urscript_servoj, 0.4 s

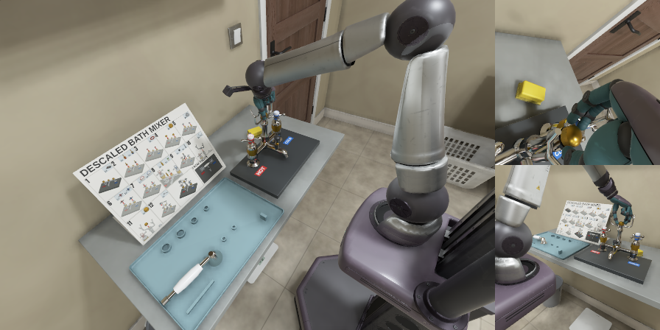R joints 20 24 25 92 -56 57 75, 587 -107 1029, -7 -14 -99, 67 -74 6, 27, tips 14 26 124, 24 67 126, 6 68 126, -10 41 58, -22 41 53. Torso joints 631. Base. Camera 121 470 1504, 50 -50 -71, -76 -64 -9
servoj([0.3473, 0.4141, 0.4373, 1.6004, -0.9768, 0.9893, 1.3114])
rq_move(184)
set_thumb([0.014, 0.026, 0.124])
set_index([0.024, 0.067, 0.126])
set_middle([0.006, 0.068, 0.126])
set_ring([-0.010, 0.041, 0.058])
set_little([-0.022, 0.041, 0.053])
set_torso([0.631])
set_base([0.000, 0.000, 0.0000])

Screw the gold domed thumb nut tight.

servoj([0.6916, 0.3382, 0.6497, 1.7407, -0.7706, 0.5449, 0.6008])
rq_move(181)
set_thumb([0.015, 0.026, 0.124])
set_index([0.024, 0.068, 0.126])
set_ring([-0.010, 0.041, 0.065])
set_little([-0.021, 0.039, 0.057])
set_base([0.000, 0.000, 0.0001])
